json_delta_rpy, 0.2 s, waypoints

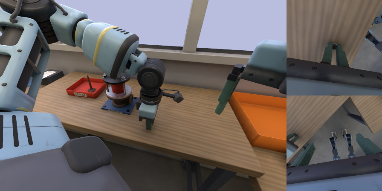R 432 17 207, 0 0 -100, 0 -100 0, 110. L 422 253 15, 0 0 -100, -87 -49 0, 12. Camera 202 63 358, 57 58 -58, 71 -70 0

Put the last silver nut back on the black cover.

{"left": {"position": {"x": 0.0, "y": 0.0, "z": 10.0}, "rotation": {"roll": 0.0, "pitch": 0.0, "yaw": 2.0}, "grip": 0.00}}
